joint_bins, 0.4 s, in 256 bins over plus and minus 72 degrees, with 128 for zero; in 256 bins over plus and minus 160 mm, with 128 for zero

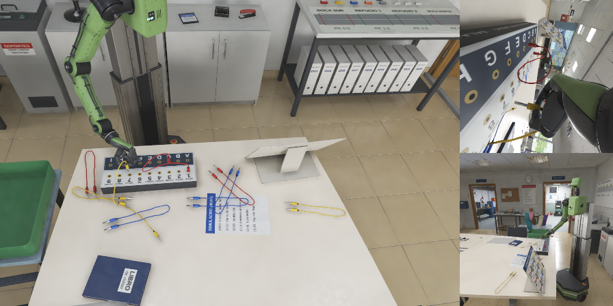R joints -26 26 77 22 -47, 371 -373 137, 74 -52 -43, 60 80 6, 2, tips 17 34 107, 19 56 108, 7 45 63, -10 43 56. Torso joints 907. Base. Camera 1268 -708 1358, -42 48 -77, 68 73 8

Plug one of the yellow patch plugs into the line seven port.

133 124 119 129 127 0 128 128 128 128 128 128 128 128 128 128 128 128 128 128 128 128
